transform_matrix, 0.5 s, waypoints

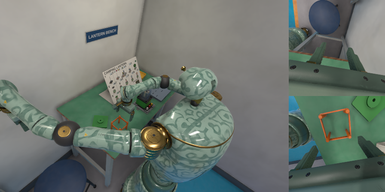R 393 115 144, 0 -1 -100, 96 27 0, 104. L 521 613 255, 0 0 -100, 97 25 0, 54. Base. Camera -72 533 923, 47 -57 -67, -63 -75 20
right matrix: -0.268 0.963 0.000 0.393 0.963 0.268 -0.008 0.115 -0.008 -0.002 -1.000 0.144; gripper: 0.104
left matrix: -0.251 0.968 0.001 0.521 0.968 0.251 -0.004 0.613 -0.004 0.000 -1.000 0.255; gripper: 0.054
base: 0.000 0.000 0.000

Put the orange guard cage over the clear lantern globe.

right matrix: -0.226 0.974 0.000 0.390 0.974 0.226 0.004 0.144 0.004 0.001 -1.000 0.107
left matrix: -0.250 0.968 0.000 0.521 0.968 0.250 -0.004 0.613 -0.004 -0.001 -1.000 0.255
